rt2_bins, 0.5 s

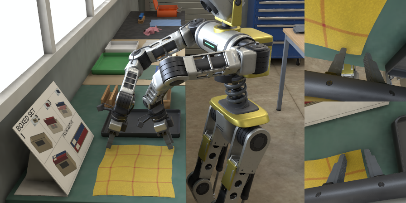R 521 -79 23, 31 -14 -94, -40 -92 0, 38. L 288 21 23, -31 14 -94, -40 -92 0, 38. Base. Camera 786 1311 826, -29 -87 -40, -95 32 -3

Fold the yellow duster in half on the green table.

0 128 128 121 128 128 128 168 128 128 121 128 128 128 167 128 128 128
